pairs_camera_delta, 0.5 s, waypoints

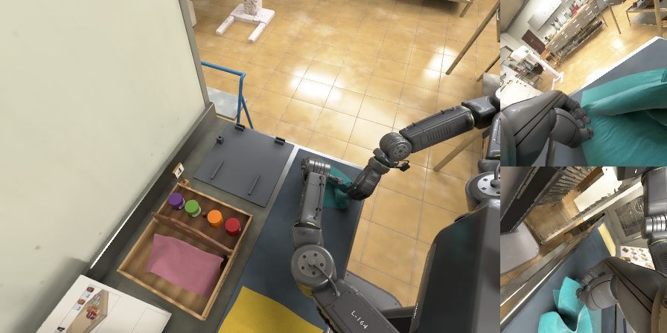R 355 90 875, -25 39 89, -42 78 -46, 0, tips 14 39 101, 17 50 105, 3 46 104, -11 43 102, -23 45 92. L 232 30 960, 4 53 85, -18 84 -52, 6, tips 13 -30 103, 17 -48 104, 3 -49 104, -10 -51 102, -24 -53 92. Base. Camera 857, -3 -52 -85

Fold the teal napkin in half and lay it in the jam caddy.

R: position x=+0 y=-1 z=+1 thumb thumb_x=+0 thumb_y=+7 thumb_z=-3 index index_x=+0 index_y=-10 index_z=-3 middle middle_x=+0 middle_y=-2 middle_z=-1 ring ring_x=+0 ring_y=+1 ring_z=+0 little little_x=+0 little_y=+0 little_z=+0 | L: position x=+0 y=+1 z=+2 rotation rx=-0.2 ry=+0.0 rz=+0.0 grip=-6 thumb thumb_x=+4 thumb_y=-29 thumb_z=-14 index index_x=-1 index_y=+15 index_z=-7 middle middle_x=+0 middle_y=+8 middle_z=-4 ring ring_x=+0 ring_y=+5 ring_z=+0 little little_x=+0 little_y=+5 little_z=+0 | base forward=+0 left=+0 turn_left=+0.0
